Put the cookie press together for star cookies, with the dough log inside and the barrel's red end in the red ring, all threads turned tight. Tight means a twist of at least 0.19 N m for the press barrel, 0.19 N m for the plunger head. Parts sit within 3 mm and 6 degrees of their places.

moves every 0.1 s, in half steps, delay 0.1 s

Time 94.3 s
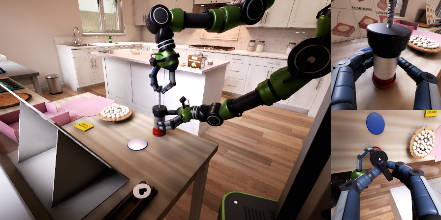C525 R495552412478597515419474553017t500481644i512510646m488520647e576482438 L496589413405522479479499598048t500532645i512468646m488467647e598514368

Rm500501500 Lt500506501
Rt500500501 Lm500498500
Rt500501500
R504488502501500503500 L510496502
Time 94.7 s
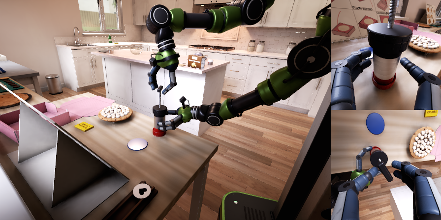C525 R495552412478597514419474553029t500475645i512521646m488523647e576482438 L496590413405522479478499598061t500540645i512462646m488461647e598514368

R504470500503500508500 L522490505
R504446500509500515500 L539482510
R507422499513500521500 L560474512
R507412499516500524500 L574468516
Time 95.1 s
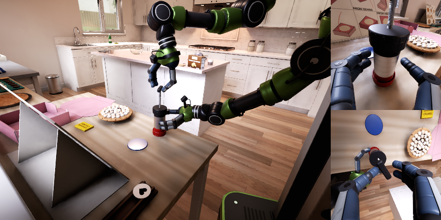C525 R495549412475595516420470553028t500477645i512522646m488522647e578485438 L498589413405522479478499598062t500540646i512461646m488461647e601515366

R507420499515500521500 L582464517
R506444502511500515500 L574468516
L559474514
R501490503 L537484509
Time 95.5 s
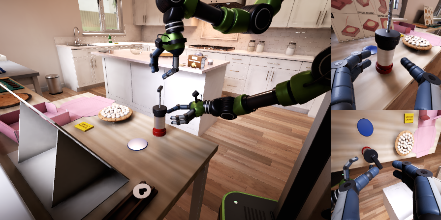C525 R496535412463590523425457550028t500477645i512522646m488522647e584490436 L511583416405523479478499598062t500540646i512461646m488461647e611517358

hold
hold
L504498500
hold
